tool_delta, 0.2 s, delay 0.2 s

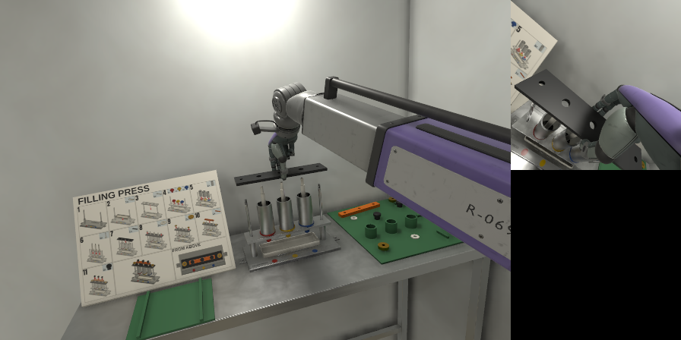R 36 249 762, 0 100 0, -20 0 98, 51, tips 16 15 122, 24 82 123, 6 81 123, -8 28 64, -17 31 56. Base. Camera 1366, -4 29 96, 99 14 0

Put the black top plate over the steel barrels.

R498500509500500500485t500516497i499498500m500486497r500500499l500500501 B500500500
